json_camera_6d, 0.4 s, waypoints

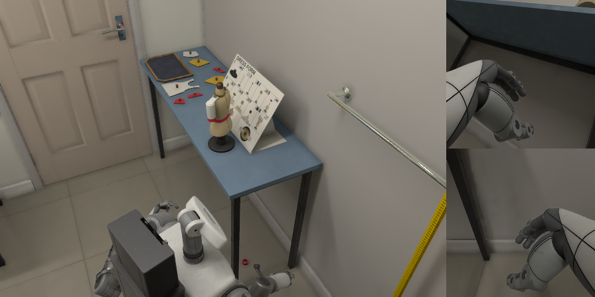R 251 582 1767, -2 25 97, 98 -17 7, 55, tips 13 15 134, 26 86 136, 7 86 135, -11 43 71. L -243 328 1952, 99 10 11, -7 96 -27, 48, tips 13 -18 134, 26 -82 135, 7 -83 135, -11 -44 71. Base. Camera 1916, -1 -77 -64
{"right": {"position": [0.251, 0.582, 1.767], "rotation": [-0.181, -0.953, 0.242, 0.983, -0.170, 0.068], "gripper": 0.055, "thumb": [0.013, 0.015, 0.134], "index": [0.026, 0.086, 0.136], "middle": [0.007, 0.086, 0.135], "ring": [-0.011, 0.043, 0.071]}, "left": {"position": [-0.243, 0.328, 1.952], "rotation": [0.132, -0.257, -0.957, -0.066, 0.961, -0.267], "gripper": 0.048, "thumb": [0.013, -0.018, 0.134], "index": [0.026, -0.082, 0.135], "middle": [0.007, -0.083, 0.135], "ring": [-0.011, -0.044, 0.071]}, "base": [0.000, 0.000, 0.000]}

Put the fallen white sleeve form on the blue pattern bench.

{"right": {"position": [0.251, 0.612, 1.791], "rotation": [-0.182, -0.953, 0.242, 0.983, -0.170, 0.068], "gripper": 0.056, "thumb": [0.013, 0.015, 0.134], "index": [0.026, 0.086, 0.136], "middle": [0.007, 0.086, 0.135], "ring": [-0.011, 0.043, 0.071]}, "left": {"position": [-0.243, 0.358, 1.977], "rotation": [0.132, -0.256, -0.957, -0.066, 0.961, -0.267], "gripper": 0.048, "thumb": [0.013, -0.019, 0.134], "index": [0.026, -0.082, 0.135], "middle": [0.007, -0.083, 0.135], "ring": [-0.011, -0.044, 0.071]}, "base": [0.000, 0.000, 0.000]}
